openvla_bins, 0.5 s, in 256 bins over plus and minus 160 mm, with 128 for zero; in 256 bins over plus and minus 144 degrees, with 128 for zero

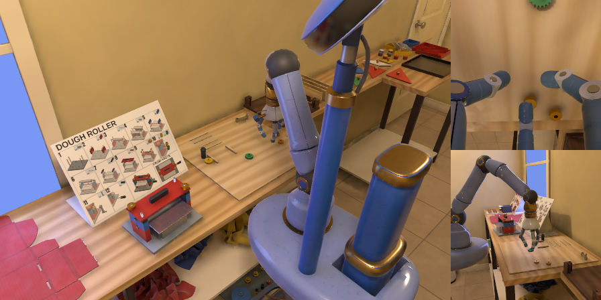R 189 -60 1508, 1 82 58, -15 -57 81, 40, tips 0 -28 147, 24 14 146, -24 14 147. Base. Camera 909, -1 -82 -58

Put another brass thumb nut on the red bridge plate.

167 114 164 128 122 124 71 128 128 128 128 128 128 128 128 128 128 128 128
